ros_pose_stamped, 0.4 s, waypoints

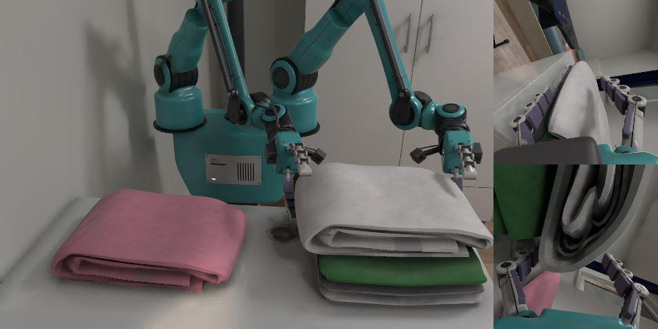R 607 216 93, 94 24 -23, 20 13 97, 106. L 580 532 94, 97 -9 -23, 22 -9 97, 96. Camera 1425 221 568, -89 -12 -45, -12 99 -2
right_pose: {position: {x: 0.6073, y: 0.2165, z: 0.0929}, orientation: {x: 0.456, y: 0.637, z: 0.477, w: 0.399}}
right_gripper: {position: 0.1060}
left_pose: {position: {x: 0.5802, y: 0.5315, z: 0.0941}, orientation: {x: 0.598, y: 0.507, z: 0.435, w: 0.443}}
left_gripper: {position: 0.0961}

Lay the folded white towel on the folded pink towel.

right_pose: {position: {x: 0.6072, y: 0.2158, z: 0.0932}, orientation: {x: 0.454, y: 0.636, z: 0.478, w: 0.401}}
right_gripper: {position: 0.0666}
left_pose: {position: {x: 0.5801, y: 0.5324, z: 0.0939}, orientation: {x: 0.596, y: 0.507, z: 0.438, w: 0.444}}
left_gripper: {position: 0.0675}
